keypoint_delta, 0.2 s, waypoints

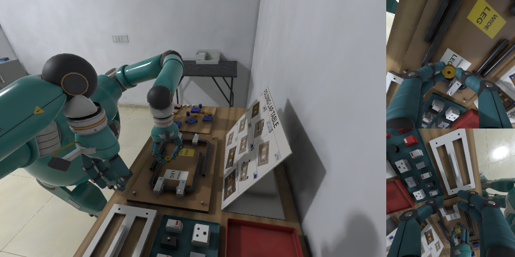R -189 325 288, 0 100 0, -90 0 43, 26, tips 0 -22 145, 12 21 147, -12 20 147. L -105 461 516, 0 100 1, 94 0 34, 17, tips 0 16 145, 12 -17 146, -12 -17 146. Base. Camera 563, -2 55 83, 100 4 0

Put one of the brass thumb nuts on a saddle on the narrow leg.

R500500500496501502504501498t500500500i500500500m500500500 L481501452487500494515500504t500479490i500518493m500517493 B500500500
